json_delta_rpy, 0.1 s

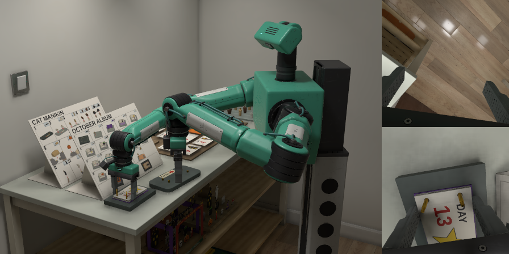R 661 128 40, 0 1 -100, 86 -51 0, 73. L 457 407 251, 0 0 -100, 0 100 0, 110. Base. Camera 453 1839 876, -2 -95 -32, -100 2 0

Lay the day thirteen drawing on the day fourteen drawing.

{"right": {"grip": 0.63}}
